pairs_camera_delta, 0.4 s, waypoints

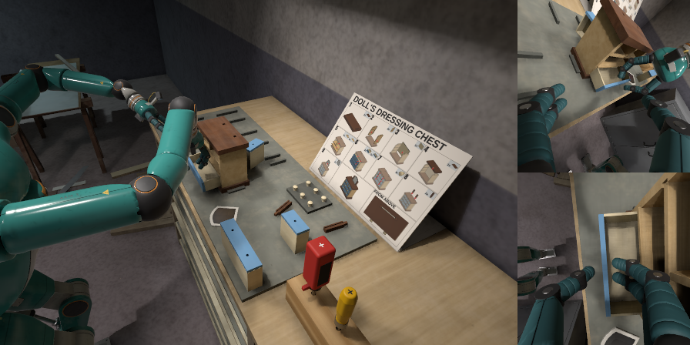R -212 -24 1045, -4 61 79, 90 -32 29, 24, tips 0 -21 145, 12 20 147, -12 20 146. L -314 -143 1131, 75 65 -10, -11 -2 -99, 110, tips 0 64 146, 12 -63 147, -12 -62 147. Base. Camera 689, 0 -80 -60

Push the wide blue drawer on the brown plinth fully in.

R: position x=-16 y=-6 z=-8 rotation rx=+9.1 ry=+11.1 rz=-14.7 grip=-13 thumb thumb_x=+0 thumb_y=+6 thumb_z=+0 index index_x=+0 index_y=-8 index_z=+0 middle middle_x=+0 middle_y=-8 middle_z=+0 | L: position x=+0 y=+0 z=+0 grip=+1 thumb thumb_x=+0 thumb_y=-1 thumb_z=+0 index index_x=+0 index_y=+0 index_z=+0 middle middle_x=+0 middle_y=+0 middle_z=+0
